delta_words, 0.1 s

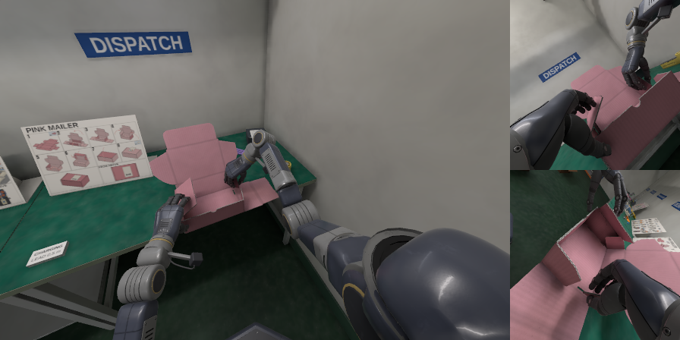R -82 533 526, -9 98 19, -92 0 -40, 10, tips 15 34 124, 21 59 125, 4 60 125, -12 56 122, -27 60 109. L -235 491 345, -3 71 70, 4 70 -71, 79, tips 15 0 125, 21 -94 126, 4 -94 125, -13 -94 122, -28 -95 107. Base. Camera 1387, 0 65 76, 100 0 0

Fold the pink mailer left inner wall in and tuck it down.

R right 0 close 8t500502500i500495500m500495500r500496500l500495500 L down 1 tipaway 0 close 1t500500500i501503500m500500500r500500500l500500500 B500500500
